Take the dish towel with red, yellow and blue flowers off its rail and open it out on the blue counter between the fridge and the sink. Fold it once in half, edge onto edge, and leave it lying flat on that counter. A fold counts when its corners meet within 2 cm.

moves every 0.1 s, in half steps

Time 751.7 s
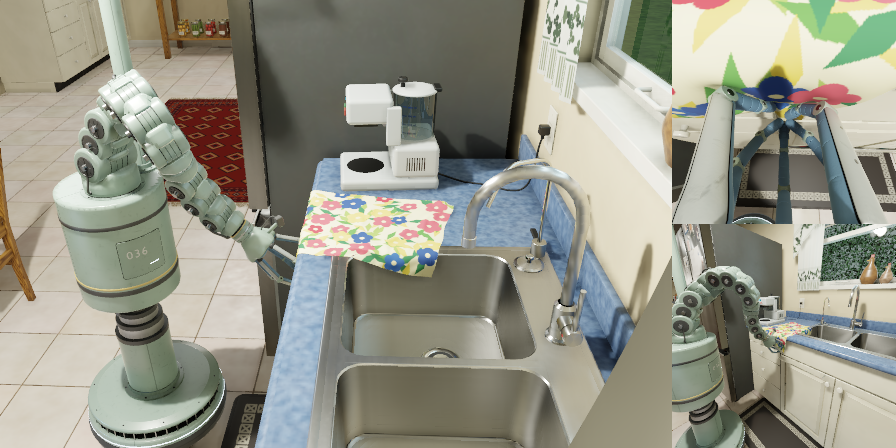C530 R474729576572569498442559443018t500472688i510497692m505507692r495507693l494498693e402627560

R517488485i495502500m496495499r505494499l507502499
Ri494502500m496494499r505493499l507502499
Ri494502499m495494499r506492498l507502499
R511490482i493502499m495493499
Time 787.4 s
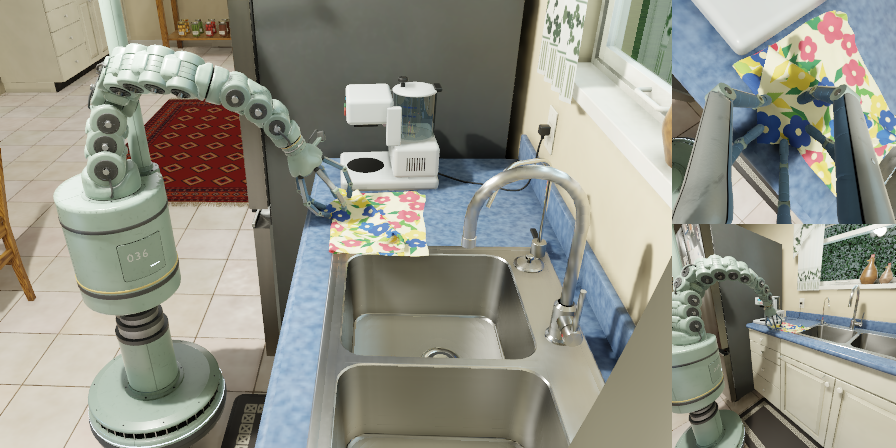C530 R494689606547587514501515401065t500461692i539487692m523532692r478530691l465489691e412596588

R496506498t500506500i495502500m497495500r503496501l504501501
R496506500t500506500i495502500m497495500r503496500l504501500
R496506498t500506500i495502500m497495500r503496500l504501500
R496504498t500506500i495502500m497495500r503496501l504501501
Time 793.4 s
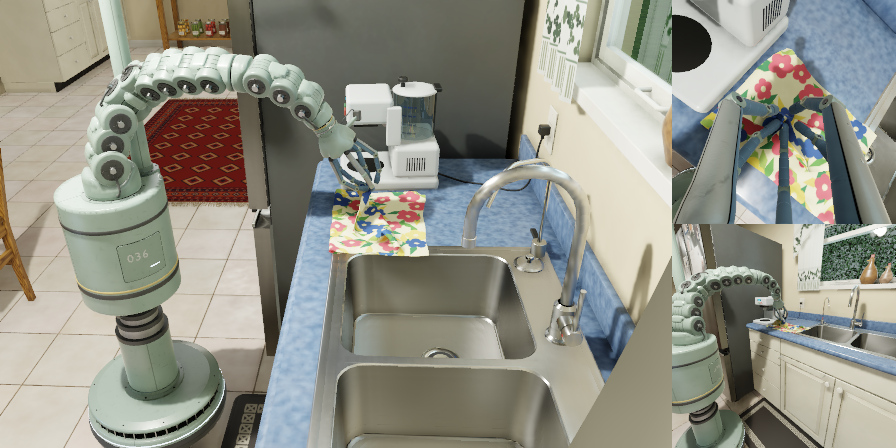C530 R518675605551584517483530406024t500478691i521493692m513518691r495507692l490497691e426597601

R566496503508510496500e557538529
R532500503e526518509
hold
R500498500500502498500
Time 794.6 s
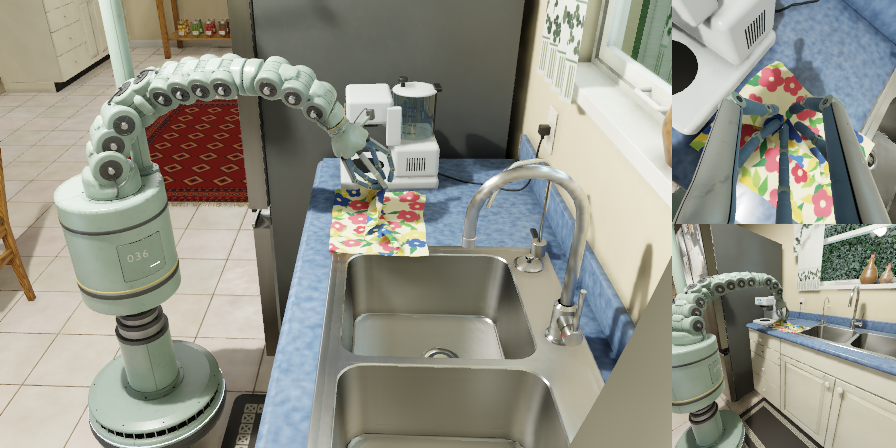C530 R525674606553583517479532408024t500478691i521493692m513518691r495507692l490497691e433602605

R533504488506504498500e526526493
R563510481510508496500e555556491
R570522495510510496500e558568499
R557522525510508496500e546560506
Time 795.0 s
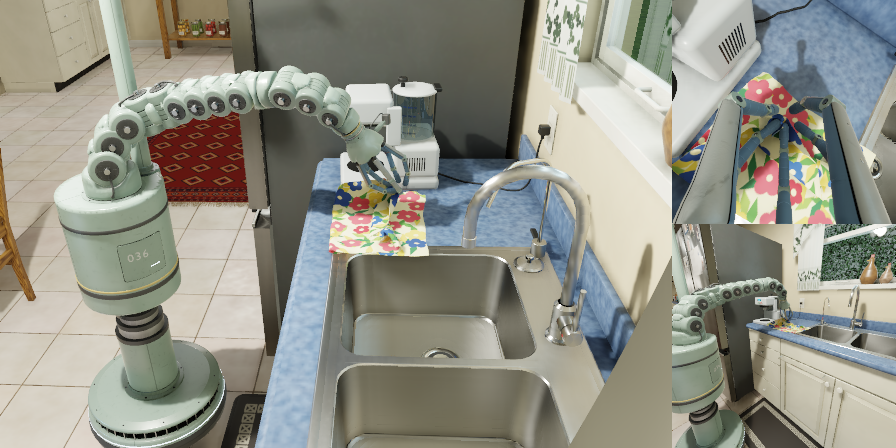C530 R536677605555582519475538411024t500478691i521493692m513518691r495507692l490497691e442611604

R554522541512508497500e540560508
R552524542512506497500e534562506
R535514530e522542503
R514504511
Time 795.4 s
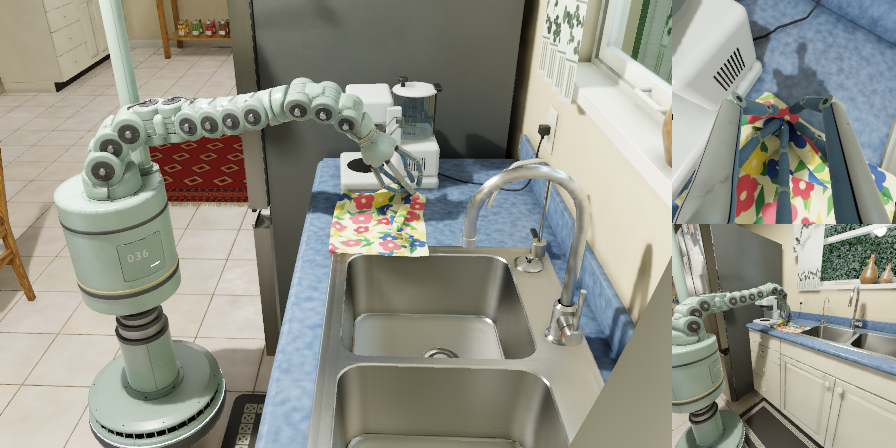C530 R545680612556579522473544414024t500478691i521493692m513518691r495507692l490497691e449623605

hold
hold
hold
hold
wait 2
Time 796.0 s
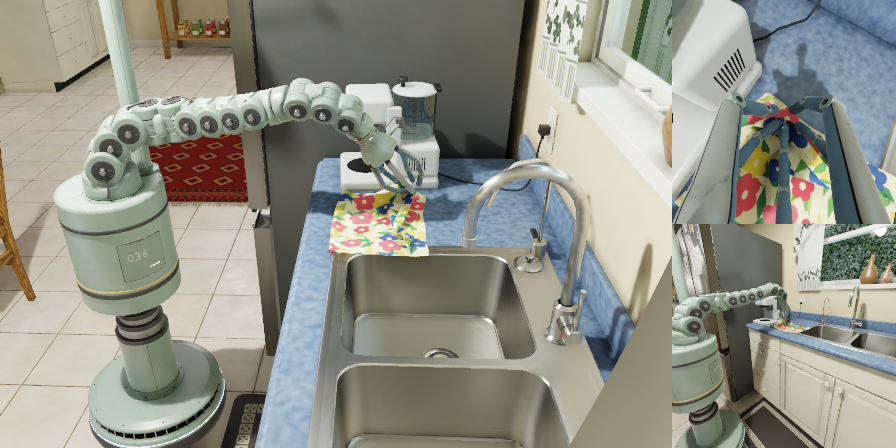C530 R545680612557579523473544414024t500478691i521493692m513518691r495507692l490497691e449623605

R493510528502502502500
R483520553504502504500
R473530563504502506500
R468534547502504506500
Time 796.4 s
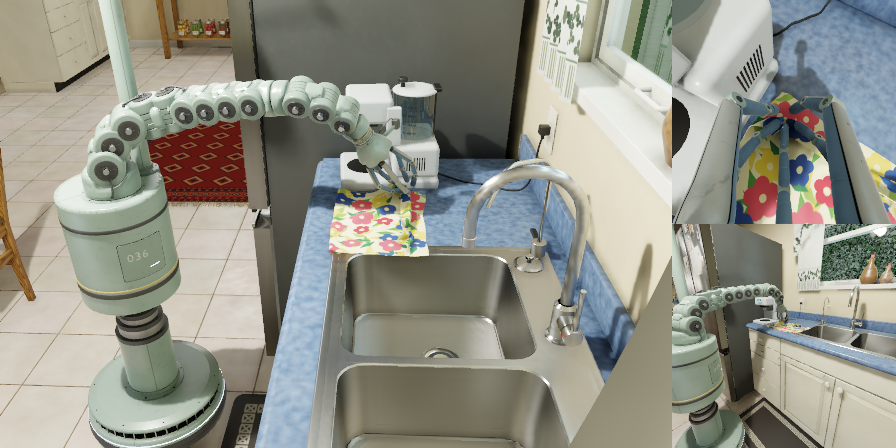C530 R541686621555580524470545416024t500478691i521493692m513518691r495507692l490497691e447618611

R477524531
R489508514
R500502498500500502500
hold
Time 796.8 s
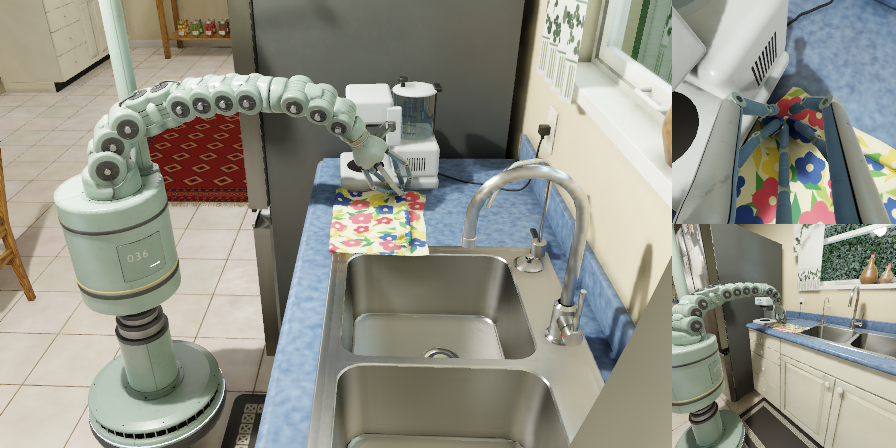C530 R539687624554581524469545416024t500478691i521493692m513518691r495507692l490497691e445615613

hold
hold
Rr496506499l492497500
hold
Rr496506499l491497500
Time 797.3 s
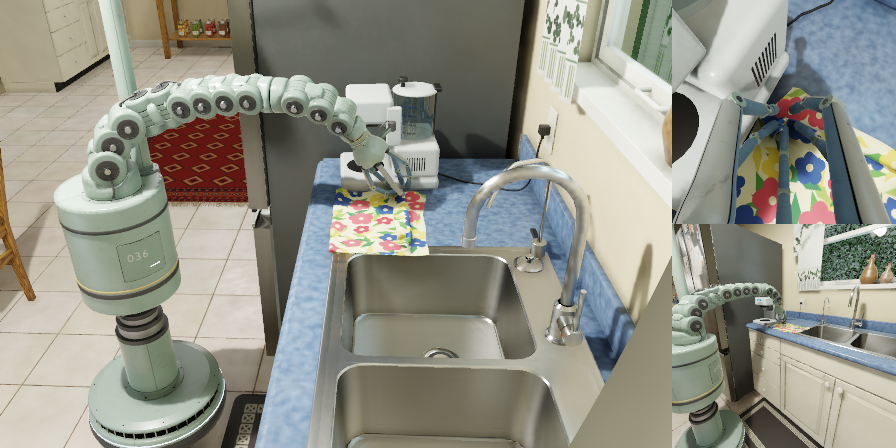C530 R539687624554581524469545416027t500478691i521493692m513518691r492511690l484495690e445616614

Rr494508501l490497501
Rr494509501
Rr493509501
Rl498499500
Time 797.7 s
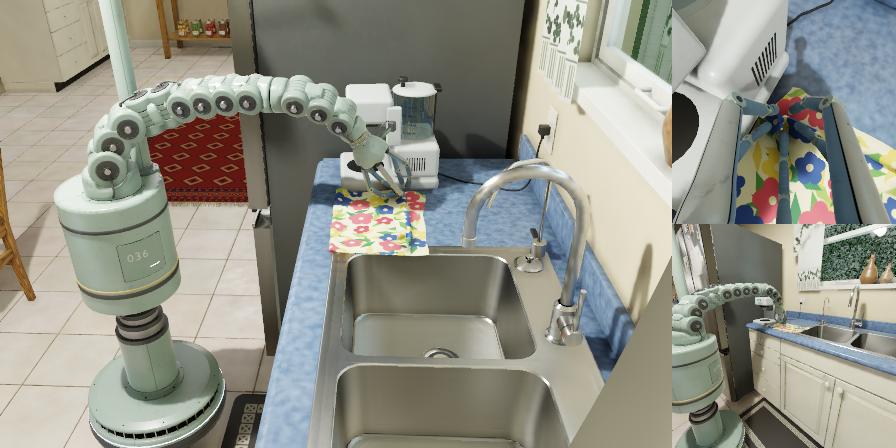C530 R539687624554581524469545416035t500478691i521493692m513518691r484521691l475492691e445616613

hold
hold
R484472491500510500500
R469448481500518500500
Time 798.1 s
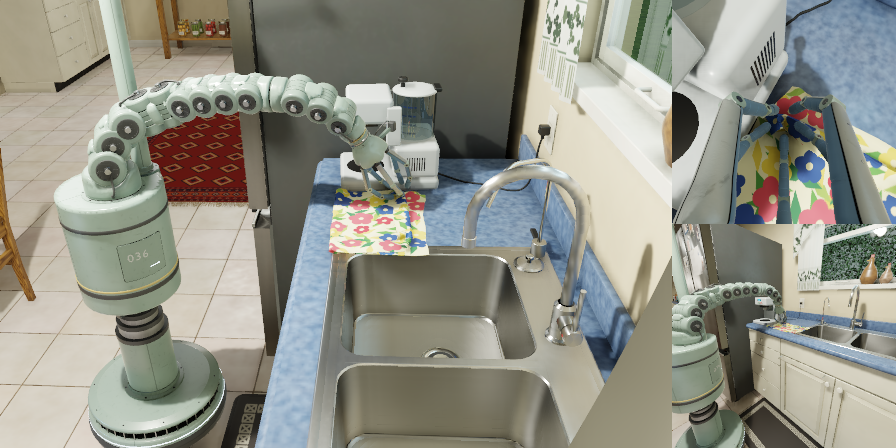C530 R538686623554581522467545417038t500478691i521493692m513518691r482524692l474492691e444613613

R459438470502526500500
R460454460504532504500
R458464450504534504500
R455468438502534504500
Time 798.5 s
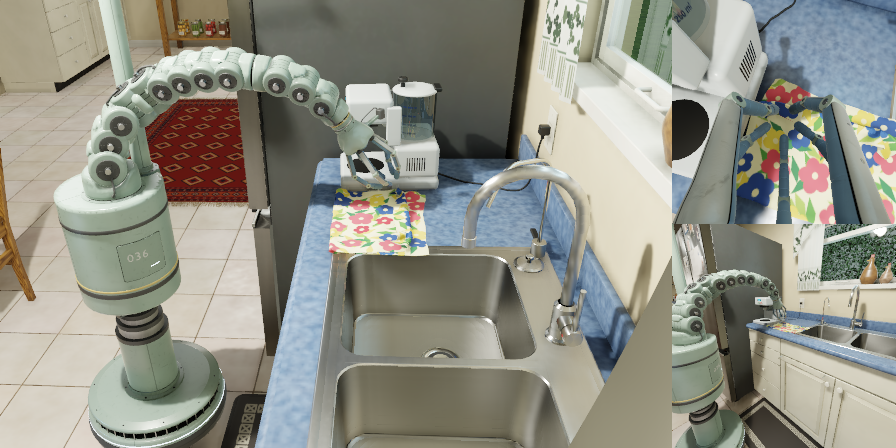C530 R529675615557581512450547427038t500478691i521493692m513518691r482524692l474492691e434598609

R454478424502534504500
R456486420502532504500
R473494445502522502500
hold
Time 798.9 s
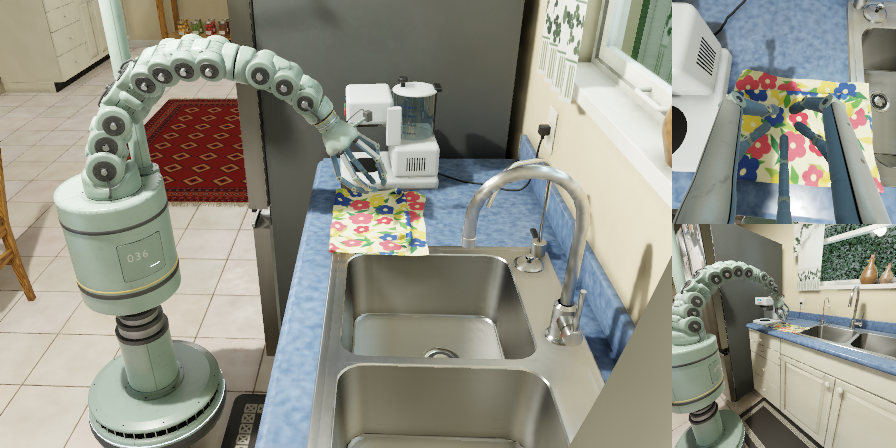C530 R521672600558582501435547440038t500478691i521493692m513518691r482524692l474492691e426590602

R498500500
hold
hold
R500500500
Rm499498500r493509500l507502500
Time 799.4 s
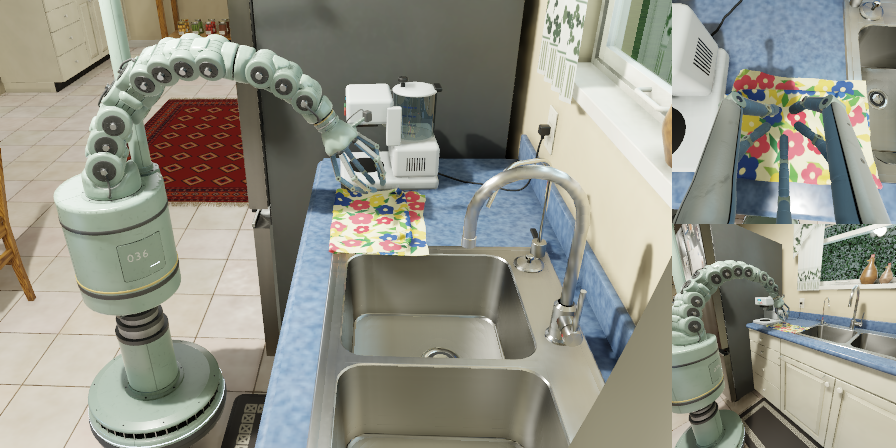C530 R521672600557582501434546441038t500478691i521493692m513518691r482524692l474492691e426590602

hold
Rr493509500
Rr496506500
hold
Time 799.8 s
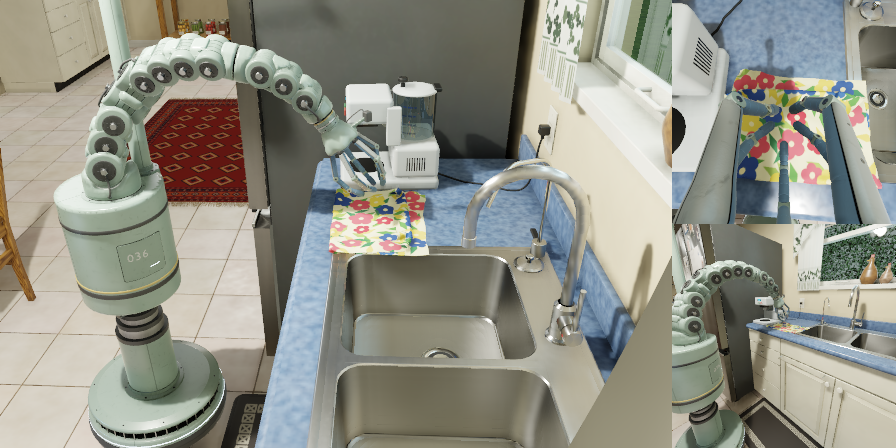C530 R520672600557582501434546441045t500478691i521493692m512517691r474535692l481494691e426590602

hold
hold
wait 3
R506504460498506494500
R510508420499512488500
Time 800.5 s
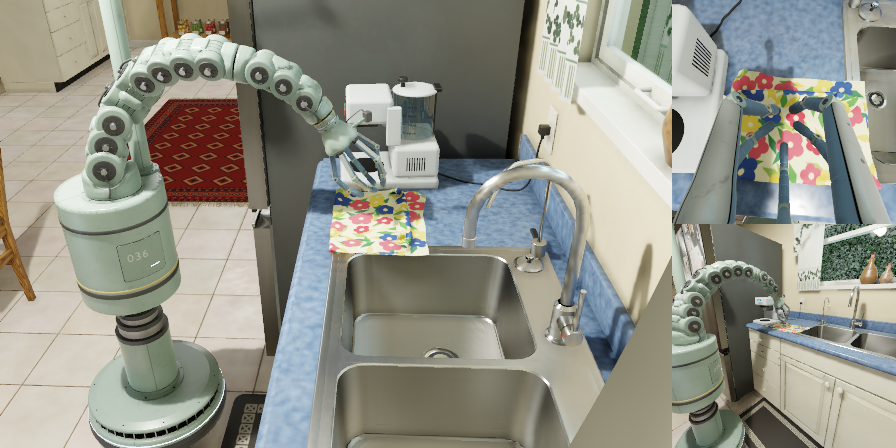C530 R521672597558581499434547441047t500478691i521493692m512517691r473537692l481494691e426590601

R512512404501514484500
R516516415499514482500
R520524423499514482500
R525532429499512484500e503548470
